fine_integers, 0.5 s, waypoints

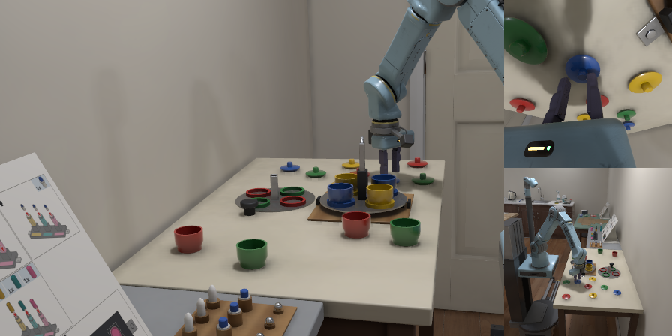R 431 -304 897, 0 0 -100, 64 76 0, 27. Base. Camera 267 1208 1287, 31 -92 -24, -95 -30 -6
43096,-30419,89674,-10761,-29481,-54,2728,0,0,0

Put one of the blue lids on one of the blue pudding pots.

43092,-30359,88468,-10775,-29482,-55,2728,-1,-7,0
